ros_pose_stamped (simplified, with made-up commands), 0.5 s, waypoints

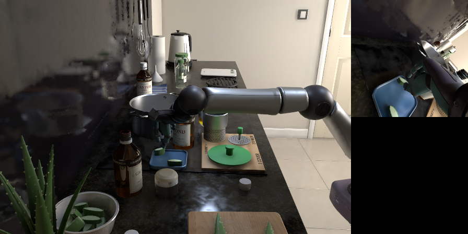R 734 -180 53, 6 -18 -98, 32 -93 19, 8, tips 15 30 124, 16 62 125, 6 43 73, -10 40 65, -21 39 59. Base. Camera 900 782 520, -20 -91 -37, -98 22 0
pose: {position: {x: 0.7338, y: -0.1797, z: 0.0535}, orientation: {x: 0.982, y: 0.164, z: 0.016, w: 0.097}}
gripper: {position: 0.0076}
thumb: {thumb_x: 0.0154, thumb_y: 0.0302, thumb_z: 0.1237}
index: {index_x: 0.0156, index_y: 0.0621, index_z: 0.1247}
middle: {middle_x: 0.0062, middle_y: 0.0434, middle_z: 0.0731}
ring: {ring_x: -0.0100, ring_y: 0.0400, ring_z: 0.0648}
little: {little_x: -0.0214, little_y: 0.0394, little_z: 0.0588}
base: {forward: 0.0000, left: 0.0000, turn_left: 0.000}

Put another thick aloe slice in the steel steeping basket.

pose: {position: {x: 0.7368, y: -0.1845, z: 0.0235}, orientation: {x: 0.982, y: 0.164, z: 0.017, w: 0.097}}
gripper: {position: 0.0099}
thumb: {thumb_x: 0.0153, thumb_y: 0.0289, thumb_z: 0.1248}
index: {index_x: 0.0155, index_y: 0.0648, index_z: 0.1260}
middle: {middle_x: 0.0060, middle_y: 0.0441, middle_z: 0.0741}
ring: {ring_x: -0.0101, ring_y: 0.0400, ring_z: 0.0665}
little: {little_x: -0.0214, little_y: 0.0392, little_z: 0.0587}
base: {forward: -0.0004, left: -0.0005, turn_left: 0.000}
